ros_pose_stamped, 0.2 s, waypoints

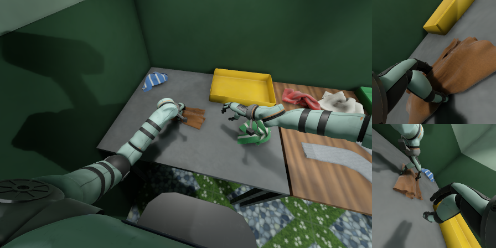R 559 -57 882, 22 31 -93, 53 76 38, 31, tips 13 18 104, 18 61 105, 3 61 105. L 577 177 795, 9 -1 -100, -99 7 -9, 60, tips 13 -2 104, 17 -74 105, 3 -75 105. Base. Head 14 49. Camera 122 19 1381, 56 16 -81, 25 -97 -3
right_pose: {position: {x: 0.5588, y: -0.0569, z: 0.8822}, orientation: {x: 0.297, y: 0.936, z: 0.182, w: 0.058}}
right_gripper: {position: 0.0306}
right_thumb: {thumb_x: 0.0130, thumb_y: 0.0178, thumb_z: 0.1042}
right_index: {index_x: 0.0177, index_y: 0.0610, index_z: 0.1053}
right_middle: {middle_x: 0.0032, middle_y: 0.0610, middle_z: 0.1054}
left_pose: {position: {x: 0.5773, y: 0.1769, z: 0.7946}, orientation: {x: -0.680, y: 0.731, z: -0.034, w: 0.029}}
left_gripper: {position: 0.0596}
left_thumb: {thumb_x: 0.0131, thumb_y: -0.0023, thumb_z: 0.1043}
left_index: {index_x: 0.0173, index_y: -0.0743, index_z: 0.1053}
left_middle: {middle_x: 0.0031, middle_y: -0.0747, middle_z: 0.1052}
base: {forward: 0.0000, left: 0.0000, turn_left: 0.000}
head: {pan: 0.250, tilt: 0.848}

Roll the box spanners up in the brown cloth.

right_pose: {position: {x: 0.5587, y: -0.0570, z: 0.8822}, orientation: {x: 0.297, y: 0.936, z: 0.182, w: 0.058}}
right_thumb: {thumb_x: 0.0131, thumb_y: 0.0176, thumb_z: 0.1042}
right_index: {index_x: 0.0177, index_y: 0.0615, index_z: 0.1050}
right_middle: {middle_x: 0.0033, middle_y: 0.0612, middle_z: 0.1050}
left_pose: {position: {x: 0.5759, y: 0.1770, z: 0.7961}, orientation: {x: -0.679, y: 0.730, z: -0.056, w: 0.052}}
left_gripper: {position: 0.0446}
left_thumb: {thumb_x: 0.0158, thumb_y: -0.0431, thumb_z: 0.0954}
left_index: {index_x: 0.0169, index_y: -0.0493, index_z: 0.1015}
left_middle: {middle_x: 0.0035, middle_y: -0.0610, middle_z: 0.1032}
base: {forward: -0.0002, left: 0.0000, turn_left: 0.000}
head: {pan: 0.248, tilt: 0.848}
